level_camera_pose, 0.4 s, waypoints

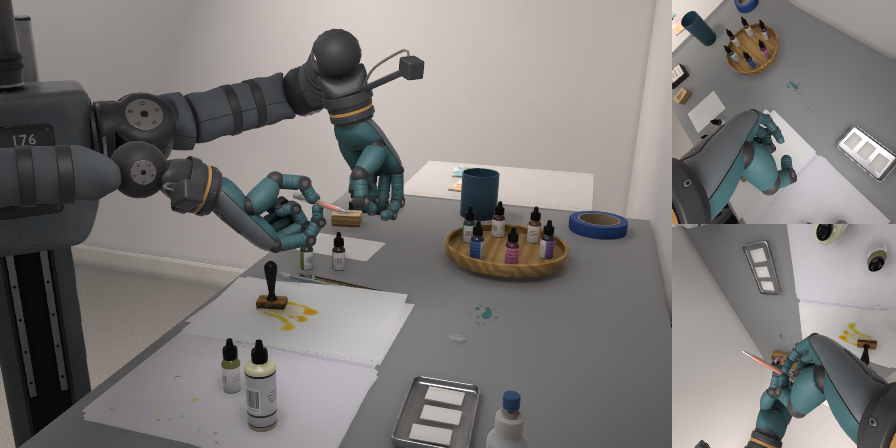R -17 242 790, 88 -22 42, 23 97 3, 0, tips 18 38 105, 19 53 108, 7 44 66, -9 40 59, -20 38 54. L 52 287 846, -10 88 -47, -56 -44 -70, 10, tips 18 -29 107, 18 -65 108, 7 -43 74, -10 -40 66, -21 -39 59. Camera 470, 0 33 95, 100 0 0
R496560447588478542523597503000t500500500i500500500m500500500r500500500l500500500 L513572462490588453444456430010t500500500i500500500m500500500r500500500l500500500

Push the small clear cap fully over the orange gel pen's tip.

R496560448t503521485i505478482m500500501r500500501 L520577462495592462448465422010m500500499
